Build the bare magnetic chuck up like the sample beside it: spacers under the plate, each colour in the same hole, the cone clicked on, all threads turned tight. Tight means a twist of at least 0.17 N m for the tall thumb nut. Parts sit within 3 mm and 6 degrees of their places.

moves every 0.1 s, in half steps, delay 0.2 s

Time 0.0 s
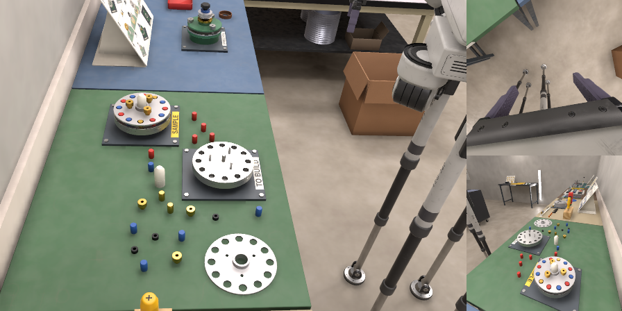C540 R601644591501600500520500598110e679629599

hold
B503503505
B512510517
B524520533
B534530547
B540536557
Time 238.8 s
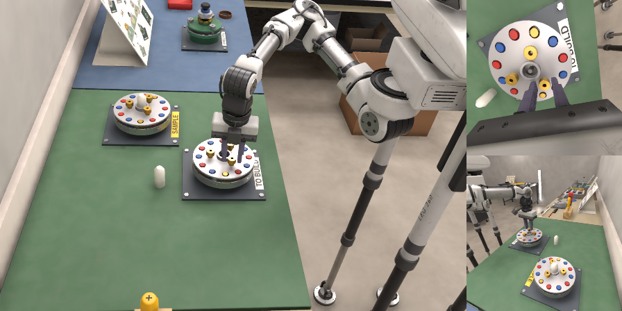C540 R513692477501600500600499494029e556628555

R501500498500456500500
R500500500500414500500
R500500500500392500500
R500500500500388500500e491538506
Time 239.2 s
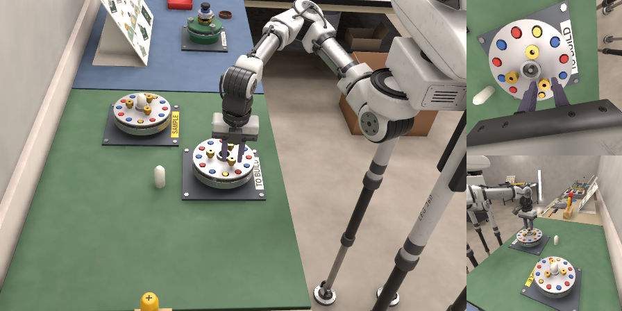C540 R513692477501600501600499507029e555629556

R500500500500386500500
R500500500500386500500e492534504
R500500500500388500500
R500500500500388500500
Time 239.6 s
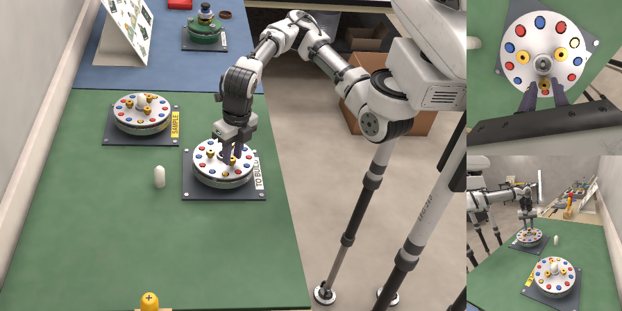C540 R513692477501600500565499576029e553638557

R501500498500386500500e491530499
R500502500500386500500
R500500500500388500500
R500500500500388500500e498502499
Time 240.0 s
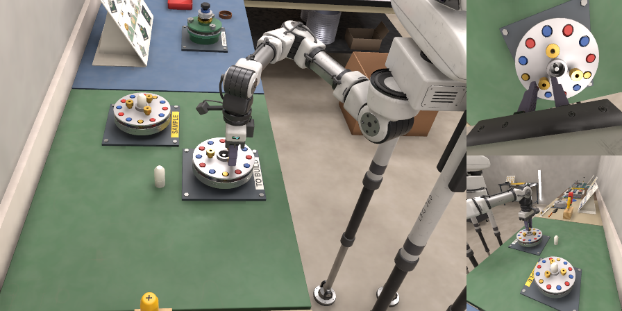C540 R513692477501600500489500599029e551645557

R500500500502386501500e503482499
R502500501502386501500
R500500500500388500500e497514501
R500502500500388500500e503488499
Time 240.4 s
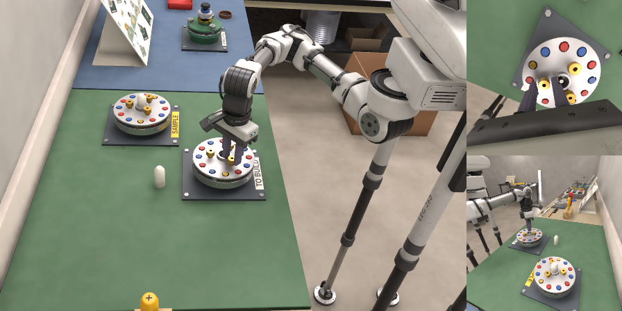C540 R513692477500600500420500560029e551647557

R500500500500388500500
R502500501500386500500e497512498
R500500500500386500500e501490498
R500500500500388500500e503484499
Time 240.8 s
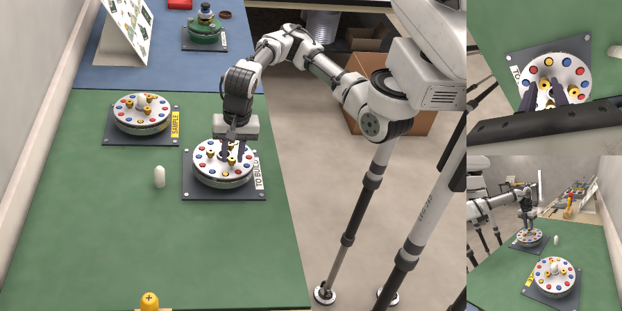C540 R513692477501600500402501483029e551648557

R500498500500388500500
R500500500500386500500e498504499
R500502500500386500500e501490498
R500500500500388500500e500498500
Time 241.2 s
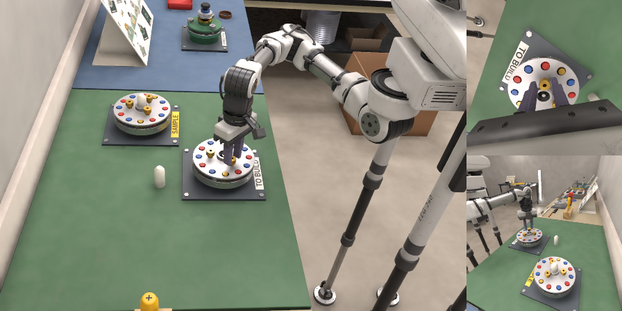C540 R513692477501600500445501416029e551648557

R500500500500388500500
R500500500500386500500e502496501
R500500500500386500500e503486499
R500498500500396500500
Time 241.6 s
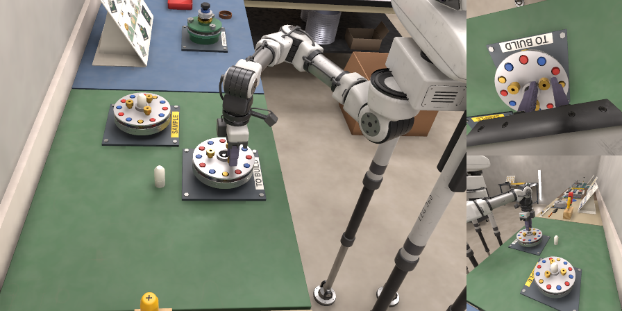C540 R513692477501600501524500403029e550649557

R500500500498434499500
R500502500500474500500
hold
R500500500500500500471
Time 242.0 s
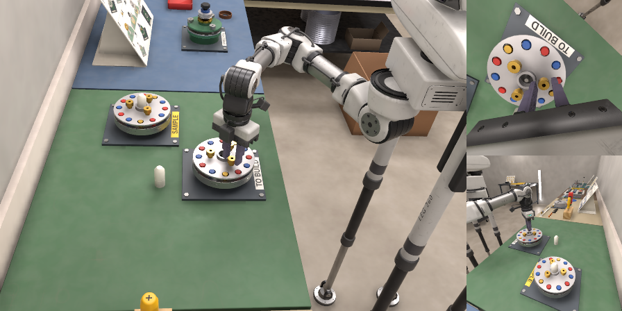C540 R513692477501600501580500440029e550650557

hold
hold
hold
hold
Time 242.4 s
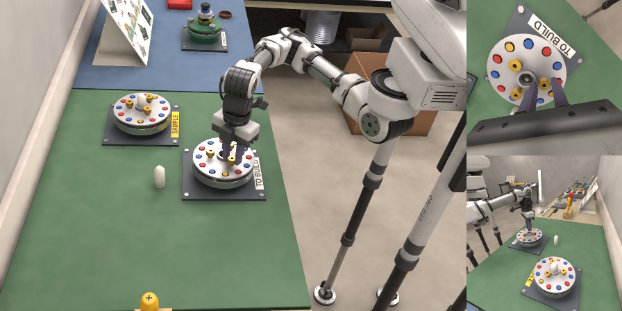C540 R513692477501600501581500442022e550650557

hold
R500500500500546500500e504482501
R500500500500590500500
R500500500500610500500e509466501
R500500500500612500500
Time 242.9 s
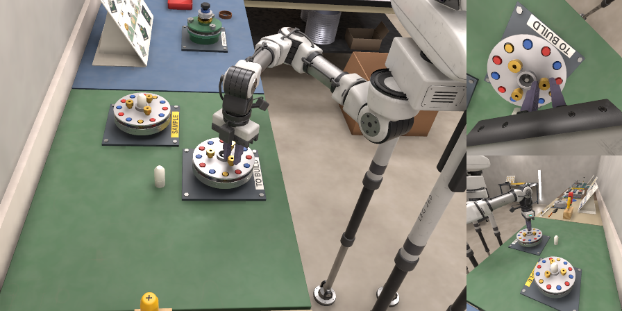C540 R513692477501600501574500433022e550649557

R500500500500614500500e510464500
R500500500500614500500
R500500500500612500500e509462497
R500500500500612500500
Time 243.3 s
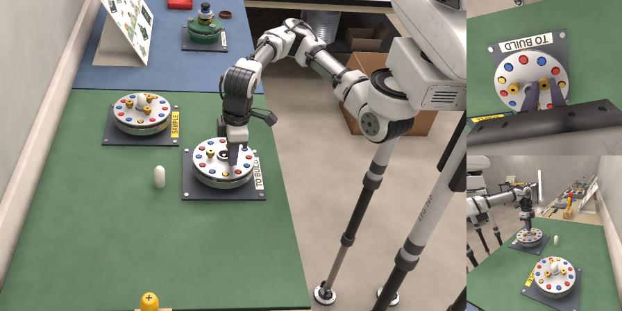C540 R513692477501600500503500400022e552642557

R500500500502614501500e509460494
R500498500500614500500e512458493
R499498502500612500500
R499498502500612500500e505480496
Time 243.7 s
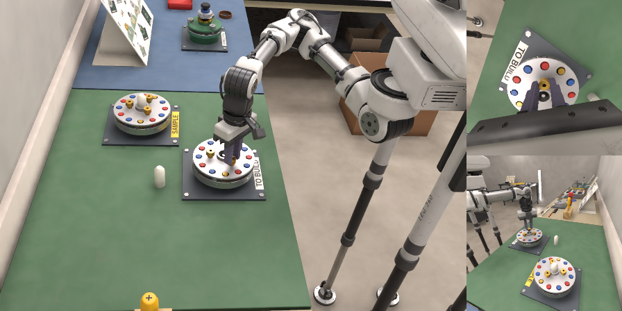C540 R513692477500600500429500430022e554635557

R499498502500614500500e501492498
R499498502500614500500
R499498502500614500500e499504502
R501498503500612500500
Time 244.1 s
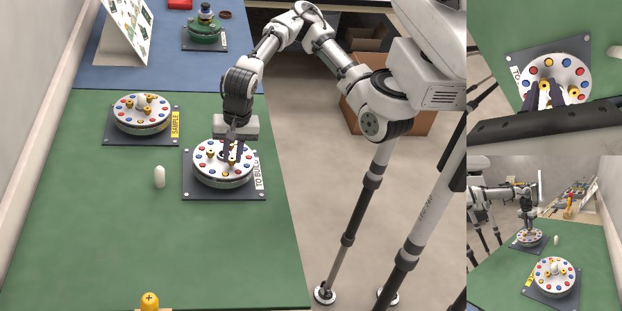C540 R513692477500600500400500504021e556630556

R502498501500612500500e497510501
R502498501500614500500
R502498501500614500500e501504503
R502498501500612500500e499504502
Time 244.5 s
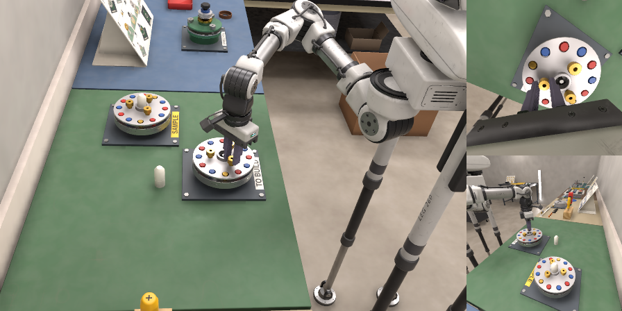C540 R513692477500600501434500575021e556630556

R502498501498612499500
R502498501498614499500e502500501
R502498501500614500500
R502498501500612500500e500502500
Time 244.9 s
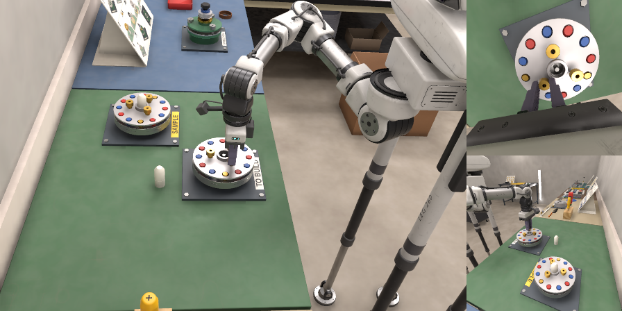C540 R513693477500600501510499600021e556629556

R500498500500612500500e499504502
R500498500500614500500
R500498500500614500500e502488497
R500498500500606500510e502500501
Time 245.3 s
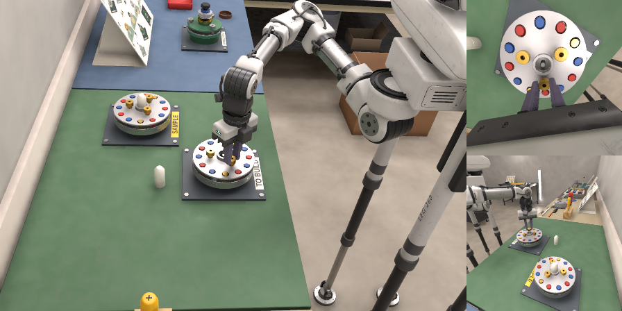C540 R513693477501600501579499561021e556629556

R500498500500568500508
hold
hold
hold
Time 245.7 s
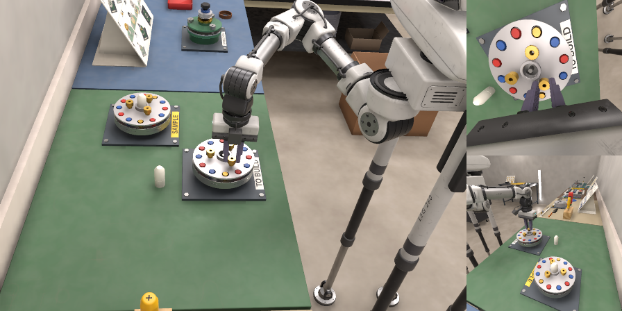C540 R513693477501600501600499496021e556628555

hold
R500502500500492500500
R500500500500456500500
R500500500500414500500
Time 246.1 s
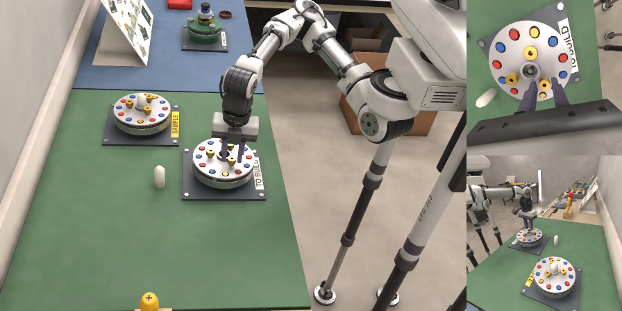C540 R513692477501600501600499494029e556628555

R500500500500392500500e490538508
R501502498500388500500
R501500498500386500500
R500500500501386498500e489536502
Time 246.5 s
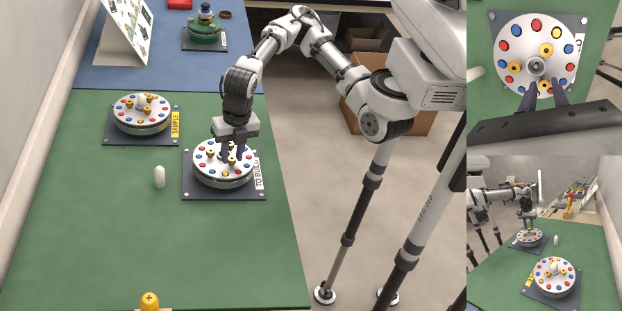C540 R513692477501600501590499544029e554634557

R499500502501388498500
R500500500500388500500e493530503
R501500498500386500500
R502502501500386500500
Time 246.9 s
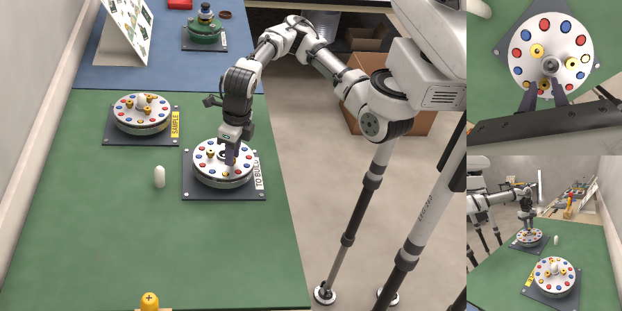C540 R513692477501600501529499596029e552642557

R500502500500388500500e494528501
R500500500500388500500e500500500
R500500500500386500500e501488498
R500500500500386500500
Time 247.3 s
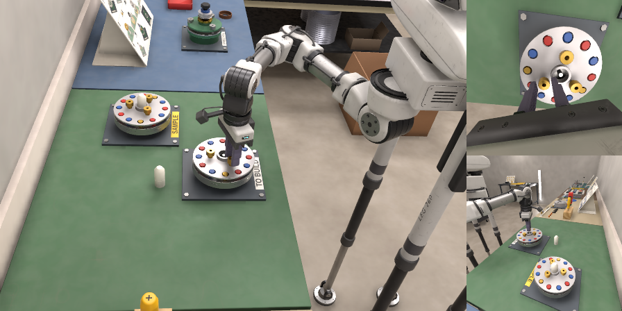C540 R513692477501600500450500587029e551649557

R500500500500388500500e493516495
R500500500500388500500e501490498
R500500500500388500500e503484499
R500500500500386500500
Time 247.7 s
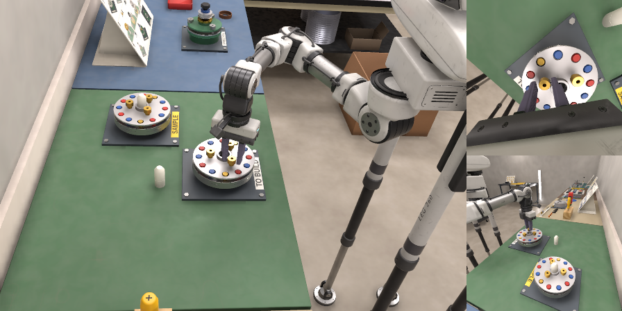C540 R513692477501600500403501523029e550649557

R500500500500386500500e498502499
R500500500500388500500e503490502
R502498501500388500500e502496501
R500500500500386500500e499510502
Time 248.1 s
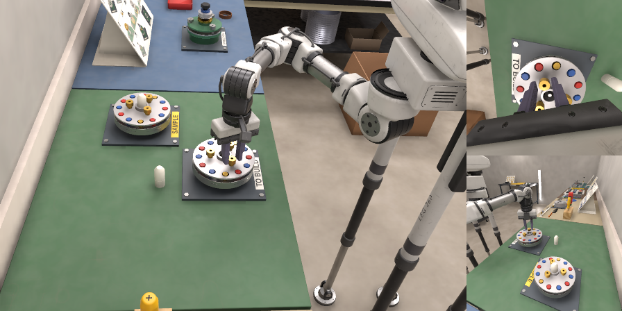C540 R513693477501600500417501445029e550649557

R498502499499386502500e503490499
R500500500500388500500
R502498501500388500500e499512502
R500500500500388500500
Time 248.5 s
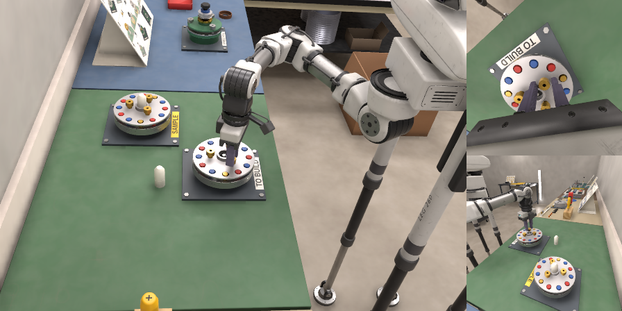C540 R513693477501600500484501401029e551647557

R500502500500386500500e494526498
R501500498500394500500
R500500500500432500500
hold
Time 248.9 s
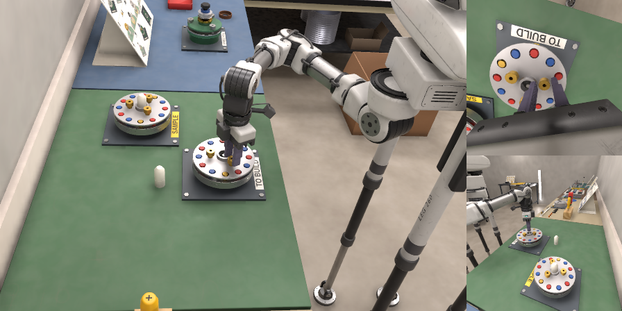C540 R513692477501600501560500420029e550652557

R500500500500496500500
R500500500500500500471
hold
hold
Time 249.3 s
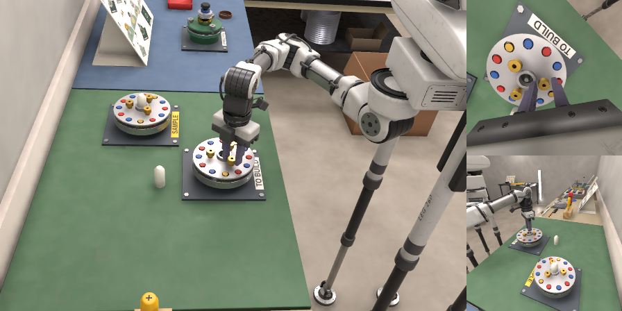C540 R513692477501600500581500442029e549654557

hold
hold
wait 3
R500500500500542500500e505484503
R500500500500584500500
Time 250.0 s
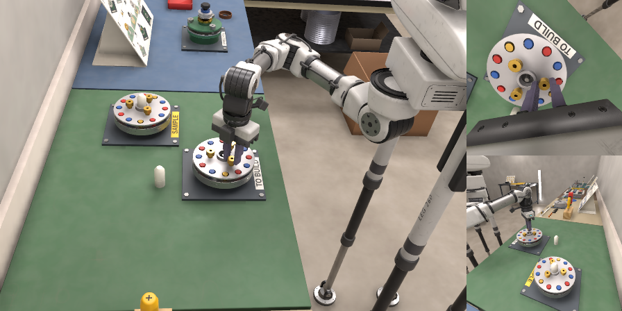C540 R513692477500600501581500442022e549654557

R500500500500604500500e504478501
R500500500500604500500e506474502
R500500500500604500500
R500500500500604500500e506472499
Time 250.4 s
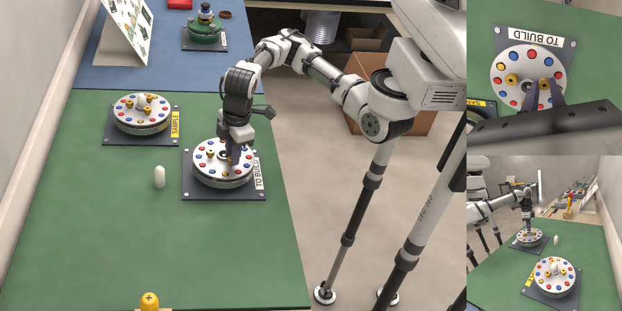C540 R513692477501600501537500407022e550651557

R500500500500606500500
R500500500500606500500e509468501
R500500500500604500500
R500500500500604500500e508466498
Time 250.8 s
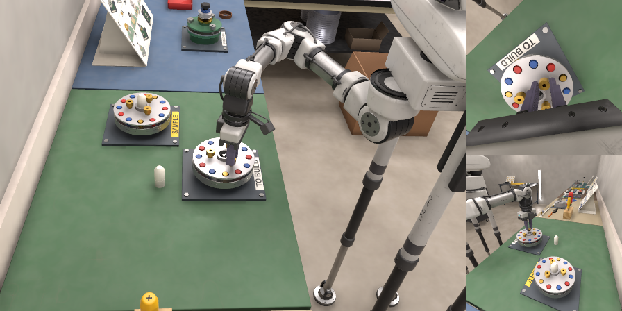C540 R513693477501600500463501407022e551645557

R500500500500604500500
R500500500500604500500e511462498
R499498502500604500500
R499498502500606500500e511462495
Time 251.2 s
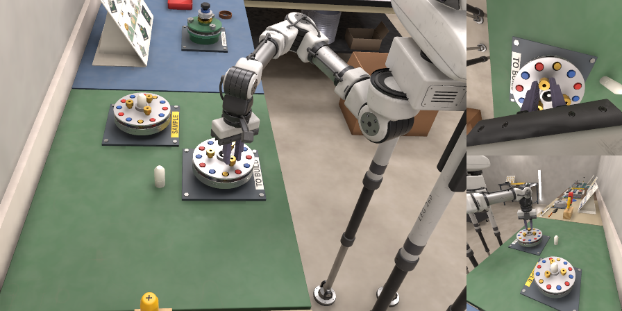C540 R513693477501600500409501458022e553639557

R499498502500606500500
R499498502500604500500
R500498500500604500500e501494498
R500498500500604500500
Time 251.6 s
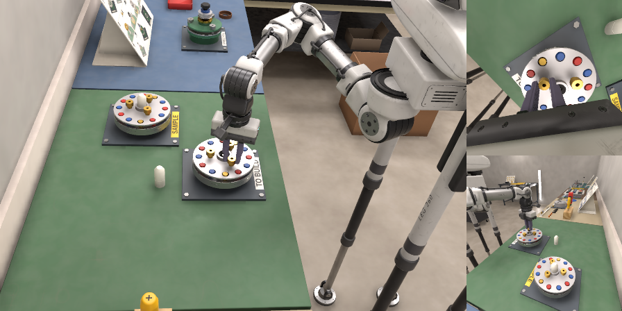C540 R513693477501600500405500532022e555631556

R500498500500604500500e500500500
R500498500500602500500e500502500
R500498500500586500500
R500498500500566500500
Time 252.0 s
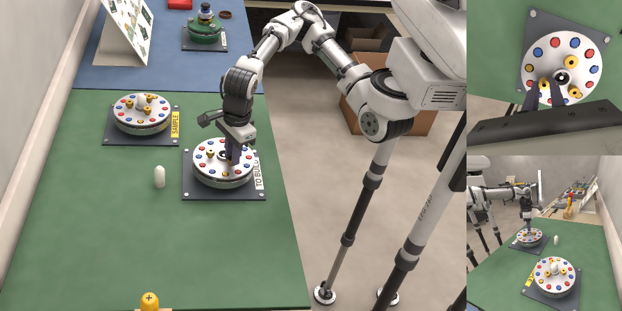C540 R513693477501600500452500588021e556630556

R500498500500556500500
R500498500500554500500e496512502
R500498500500554500500
R500498500500552500500
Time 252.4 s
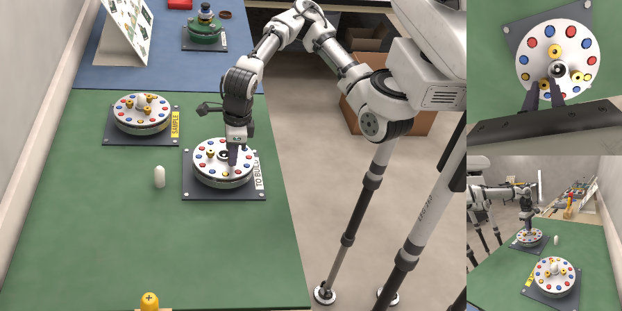C540 R513693477501600501499499600021e556628555

R500498500500540500500
R500500500500494500500
hold
hold
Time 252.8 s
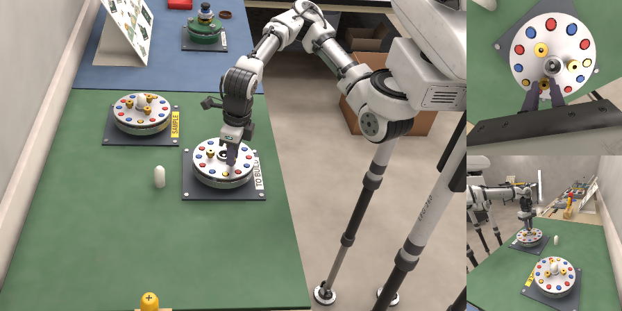C540 R513693477501600501529499596021e556629556

hold
hold
R500500500500538500500
R500500500500570500500e499506502
R500500500500558500500
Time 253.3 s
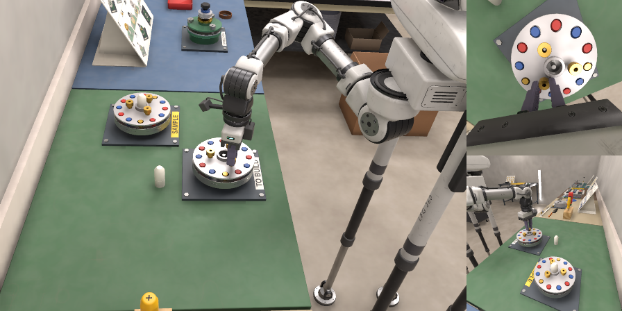C540 R513693477501600501521499598021e555630556

hold
hold
hold
R500500500500502500513
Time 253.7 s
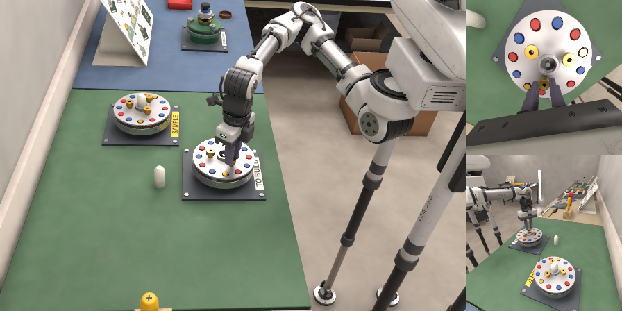C540 R513693477501600501552499586021e555631556

hold
hold
hold
hold
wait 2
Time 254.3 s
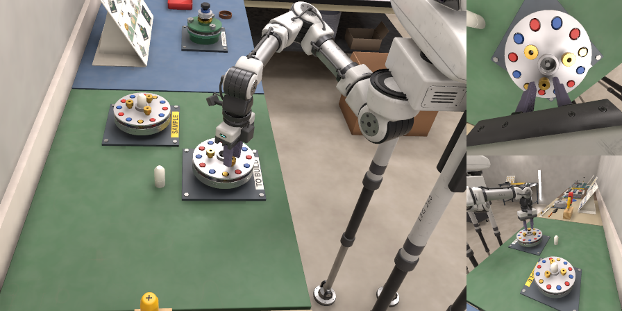C540 R513693477501600501552499585034e555631556

hold
R500488500
R494474498500500500506
R475466498
R451468493
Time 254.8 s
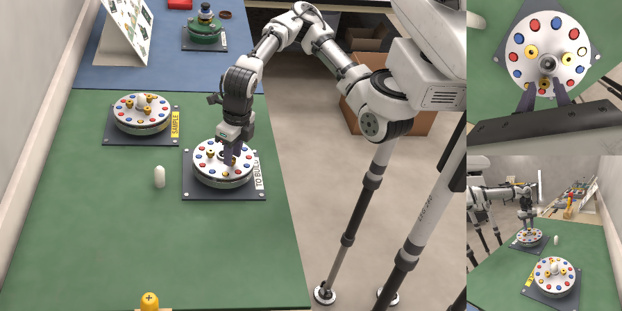C540 R513691477501600501553499585034e555630556

R423482489
R401494486
R389502485e443510452
R386504485e444510447
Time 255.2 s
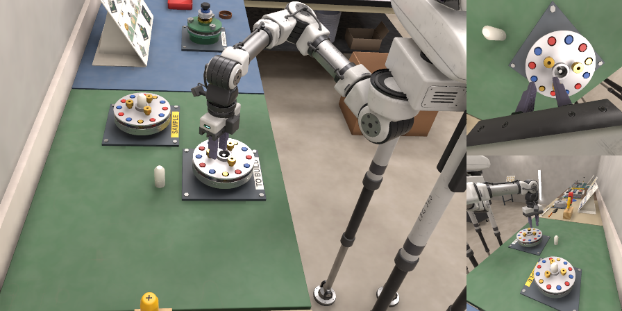C540 R501686475501600500553499585034e551629552

R388504487e445512443
R395506487e449516443
R417512490e461516454
R442522492e474514468
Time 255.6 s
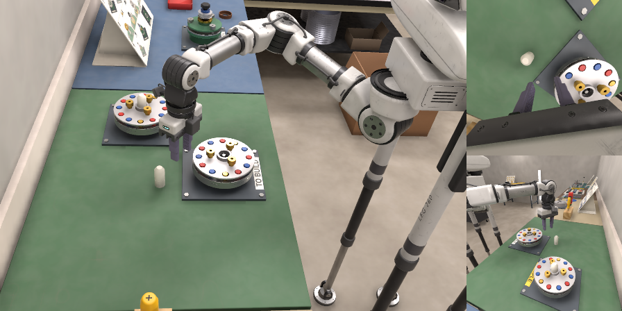C540 R478686472502600500553499585040e538632540

R469524496e486516485
R486522500e495512497
R496516502
R500508500
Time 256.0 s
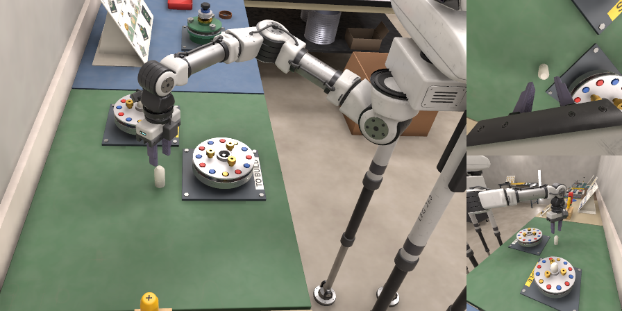C540 R467690470501600500552499585040e532635533

hold
R500502500
hold
hold
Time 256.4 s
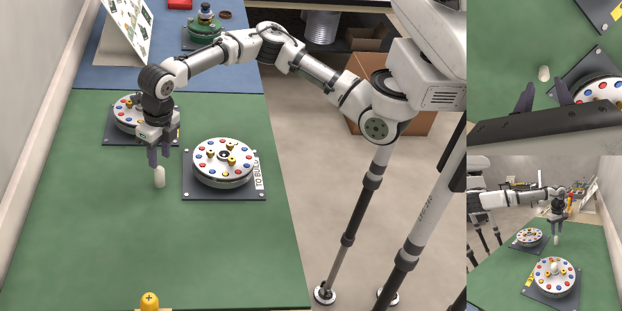C540 R467692470501600500553499585040e531636533

hold
R500512500
R500526500
R500540500
R500544500
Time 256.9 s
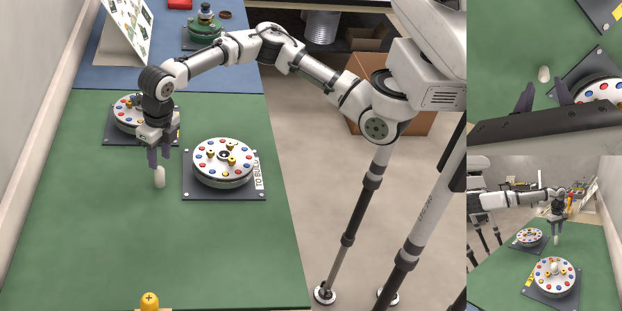C540 R467694471501600500553499585040e531637533

R500538500
R500526500
R500514500
hold
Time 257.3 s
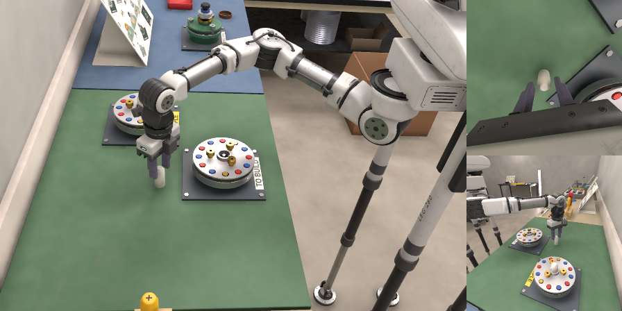C540 R467702471501600500553499585040e531641534

hold
R500498500500498500460
hold
hold
hold
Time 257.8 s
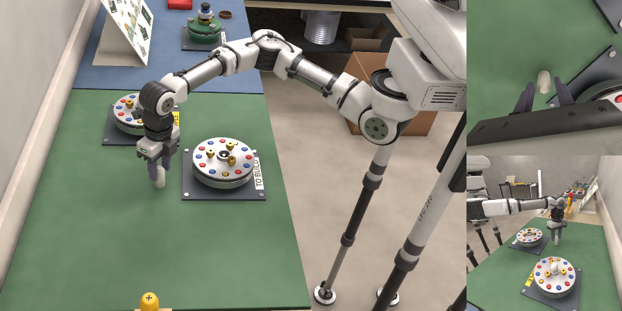C540 R467703471501600500552499585040e531642534

hold
hold
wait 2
R502486501e503484499
R504470501
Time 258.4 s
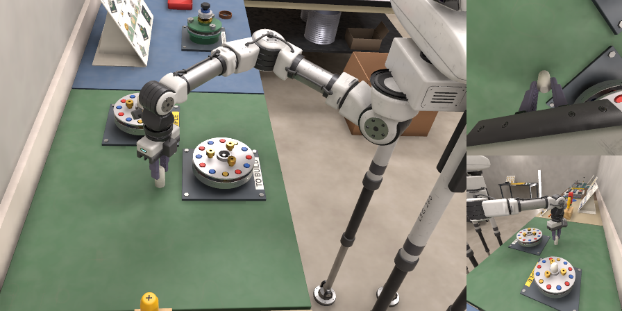C540 R467703471501600500552499586026e531642534

R512446503
R524428507
R548422515
R571426524e550452544
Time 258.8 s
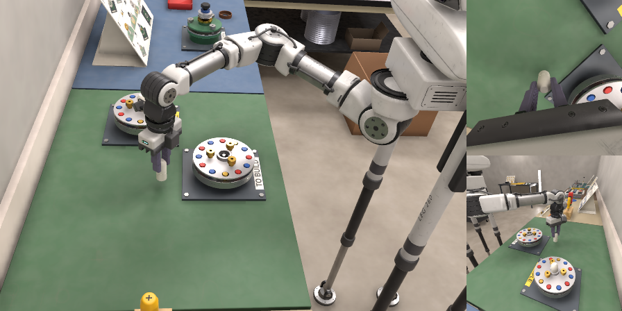C540 R469695471501600500552499586026e532638534

R588438531e560456553
R597448532e565466557
R600456532e568474556
R597462532e569478552
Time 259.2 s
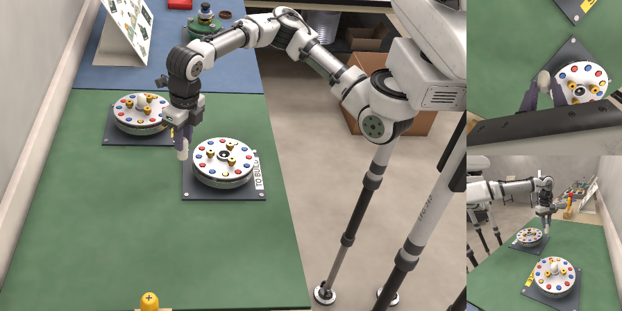C540 R484680476500600500552500586026e541629542

R587480528e563486546
R572502522
R548524515
R525538510
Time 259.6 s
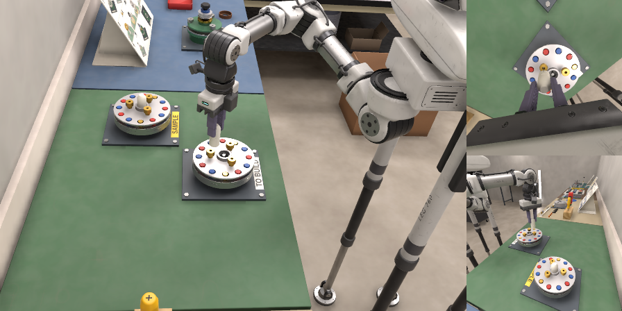C540 R503674482500600501552499586026e555625553

R509536504
R504528501
R501516498
R500508500
